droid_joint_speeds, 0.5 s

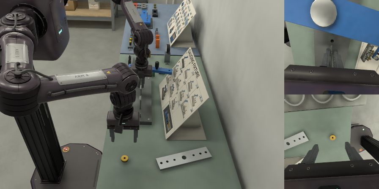R joints 85 73 -99 110 -78 -6 37, 409 -348 1042, 0 0 -100, -100 0 0, 72. L joints 83 26 -115 88 -62 -6 61, 467 117 938, 0 0 -100, 100 -1 0, 9. Torso joints 901. Base. Camera 464 -946 1754, 1 77 -64, 100 1 3

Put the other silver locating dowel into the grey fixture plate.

[0.00, 0.00, 0.00, 0.00, 0.00, 0.00, 0.00, 0.34, 0.00, 0.14, -0.04, 0.03, 0.15, 0.07, -0.33, 1.00, 0.000, 0.000, 0.000, 0.000]
